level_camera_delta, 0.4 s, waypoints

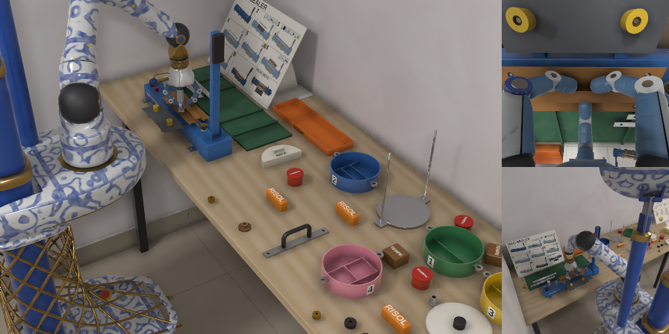R -224 1179 2002, 0 100 0, -2 0 100, 23, tips 0 -20 132, 15 7 132, -19 11 132. Base. Camera 1245, 0 58 82, 100 0 0

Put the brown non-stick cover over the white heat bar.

R500511500500500500485t500501500i497500499m504497498 B500500500
